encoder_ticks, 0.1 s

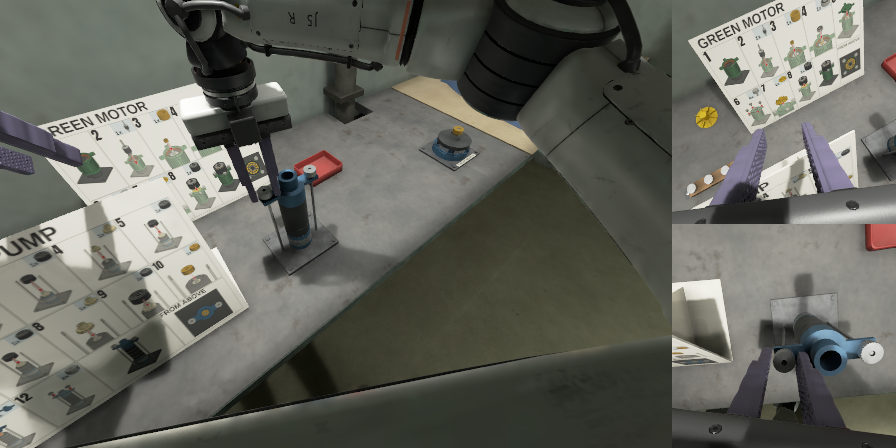R joints 102 -3 -92 66 -78 93 54, 478 66 216, 0 0 -100, 26 -96 0, 30. L joints 97 70 -63 127 -100 100 62, 455 314 333, 57 9 -82, 15 -99 0, 43. Torso joints 386. Base. Camera 144 -12 527, 60 -10 -79, -16 -99 0
3211,2015,1006,2799,1159,3107,2659,30,3154,2841,1326,3497,913,3187,2748,43,386,0,0,2048

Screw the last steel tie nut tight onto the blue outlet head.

3201,2017,1022,2801,1142,3116,2349,30,3154,2841,1326,3497,913,3187,2748,43,386,0,0,2048
